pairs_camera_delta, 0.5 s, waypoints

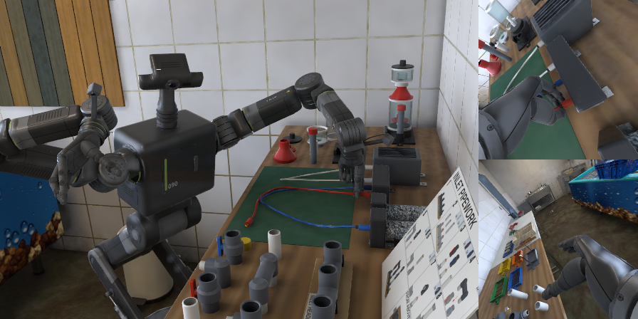R -304 45 978, 57 66 -49, -81 32 -49, 96, tips 15 -12 123, 21 106 124, 4 106 125, -13 107 122, -28 104 102. L 360 101 1449, 5 99 13, -25 14 -96, 7, tips 15 -34 125, 24 -57 126, 6 -54 125, -10 -40 66, -21 -39 59. Base. Camera 669, -7 -93 -35

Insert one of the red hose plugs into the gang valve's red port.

R: position x=+0 y=+0 z=+0 | L: position x=+1 y=+0 z=+0 rotation rx=-0.1 ry=-0.8 rz=-0.1 grip=-7 thumb thumb_x=+4 thumb_y=-30 thumb_z=-13 index index_x=-3 index_y=+17 index_z=-7 middle middle_x=-1 middle_y=+12 middle_z=-8 ring ring_x=+0 ring_y=+0 ring_z=-4 little little_x=+1 little_y=+0 little_z=-3 | base forward=+0 left=-1 turn_left=+0.0
